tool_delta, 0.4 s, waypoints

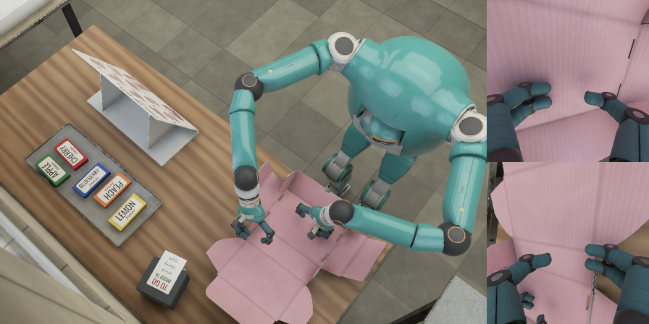R 25 1403 437, 12 85 -51, -83 37 42, 45, tips 0 -31 130, 12 31 131, -12 31 130. L 203 1466 518, -28 94 21, -73 -35 59, 44, tips 0 31 129, 12 -30 131, -12 -30 130. Base. Camera 1479, -1 89 45, 100 1 0

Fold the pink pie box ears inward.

R461485468500502500499i500500500m500499500 L498493517498499500512t500500501i500494504m500482507 B500500500
